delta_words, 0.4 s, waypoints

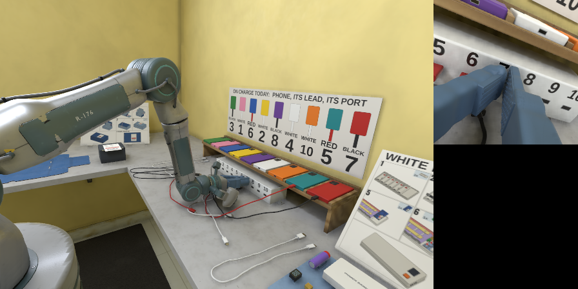R 132 381 786, 87 10 48, 49 -10 -87, 2. Base. Camera 426, 1 28 96, 100 -4 0

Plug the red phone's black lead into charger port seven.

R left 21 up 5 near 22 tipnear 5 ccw 7 tipleft 7 open 33 B500500500
